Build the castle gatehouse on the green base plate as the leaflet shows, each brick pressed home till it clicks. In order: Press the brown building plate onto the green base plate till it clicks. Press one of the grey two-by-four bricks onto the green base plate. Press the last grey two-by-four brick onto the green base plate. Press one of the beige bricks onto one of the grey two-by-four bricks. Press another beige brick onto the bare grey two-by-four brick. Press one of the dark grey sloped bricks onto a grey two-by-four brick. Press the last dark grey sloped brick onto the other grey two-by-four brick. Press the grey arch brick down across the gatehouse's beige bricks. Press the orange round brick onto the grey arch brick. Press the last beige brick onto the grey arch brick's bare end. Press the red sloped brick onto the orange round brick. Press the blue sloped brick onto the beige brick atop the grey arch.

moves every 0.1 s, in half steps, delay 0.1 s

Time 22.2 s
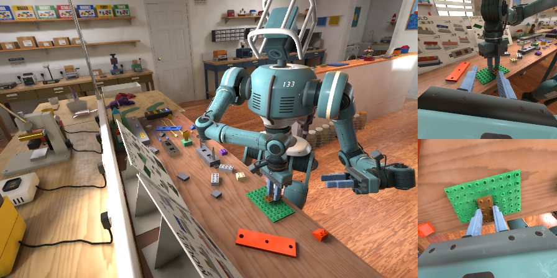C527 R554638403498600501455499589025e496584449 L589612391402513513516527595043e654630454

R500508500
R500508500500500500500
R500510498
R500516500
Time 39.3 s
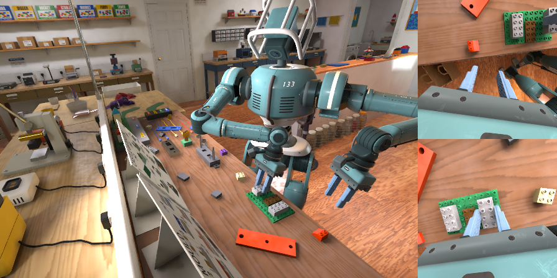C527 R544635411471595485455501589030e491578450 L592621378467594495487500599044e682563402

hold
hold
R500506500502500502500
R500512500501502504500
R500512500
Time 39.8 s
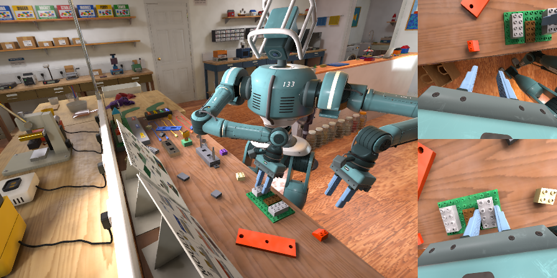C527 R544636411470594485455500589030e492578449 L592621378467594495487500599044e682563402

R500508500
R500508502
R500510502
R500516500
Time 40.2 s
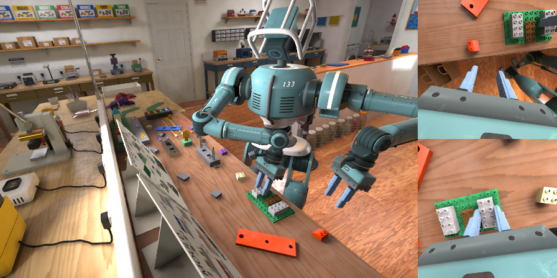C527 R544638411470594485455500590030e492579450 L592621378467594495487500599044e682563402

R498524500
R498532500
R496538499
R496536499
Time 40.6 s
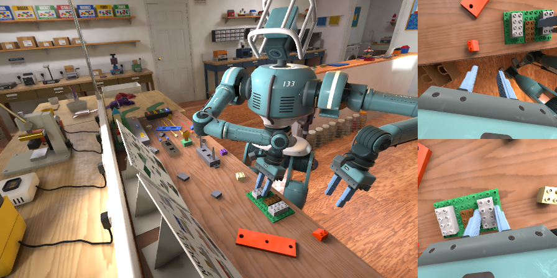C527 R544639411469594484455500590030e492580450 L592620378467594495487501599044e682562402

R496534499
R498520500
R500506500
R500504500
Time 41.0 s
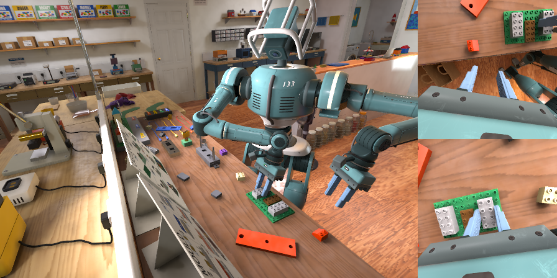C527 R544639411469594484455500590030e492580450 L592621378467594495487500599044e682563402

hold
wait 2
R500500500500500500500
hold
hold
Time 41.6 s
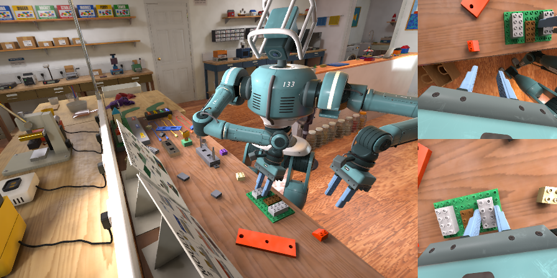C527 R544639411469594485455500590030e492580450 L592621378467594495487500599044e682563402

hold
R500500500500500500510
R500500500500500500506
hold
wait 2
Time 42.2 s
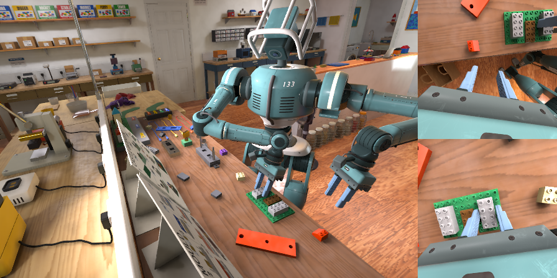C527 R544639411469594485455500590036e492580450 L592621378467594495487500599044e682563402

R500486500
R498470502
R477462509500502500500e477462503
R448464521502504500507e451452518
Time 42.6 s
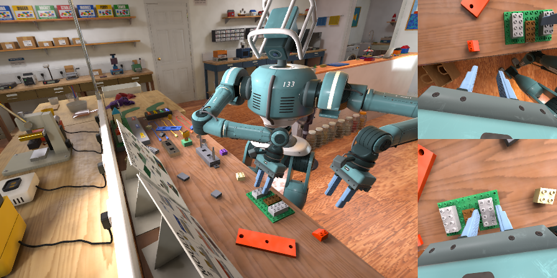C527 R543635412469594485456500590036e492578449 L592621378467594495487500599044e682563402

R424470538502506500500e430460537
R410476553500510500500e417474557
R404480562502512500500e416486571
R403482568502514500500e418486582
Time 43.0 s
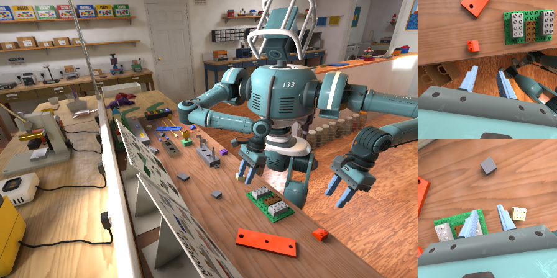C527 R526628421468594487461500592043e478570457 L592621378467594495487500599044e682563402

R406488571502514500500
R406492573502514500500
R407494575502514500500
R409496578502514500500
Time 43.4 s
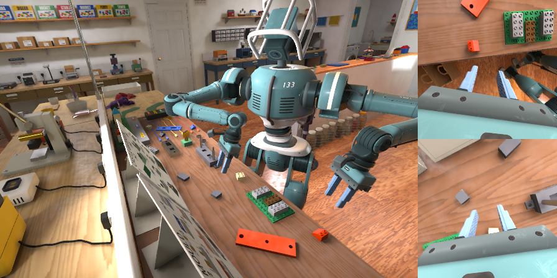C527 R505625436467594491471499596043e461567477 L592621378467594495487500599044e682563402

R410498580502516502500e458488622
R412500581502516502500e469482626
R414500581502514500500
R413500583502514500500
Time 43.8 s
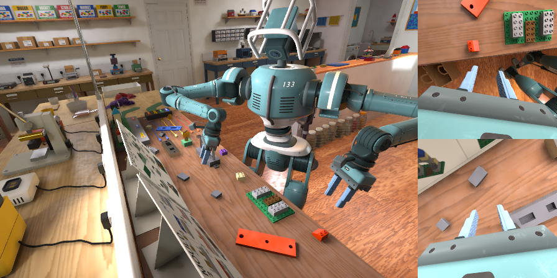C527 R486625454467594495482498598043e451564504 L592621378467594495487500599044e682563402

R415500585502514502500
R417500586502516502500
R418500588502516502500
R420500589502514502500
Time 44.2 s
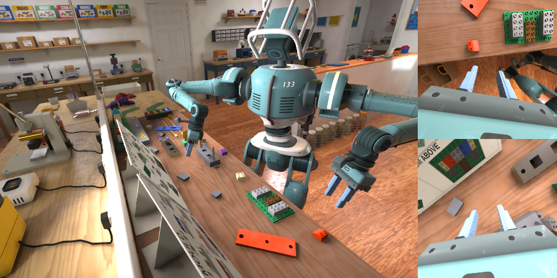C527 R468625472466594500493497600043e452562536 L592621378467594495487500599044e682563402

R421500593502514502500
R423500593502516502500
R425500594501516504500e566492591
R428500592499514504500e566496579
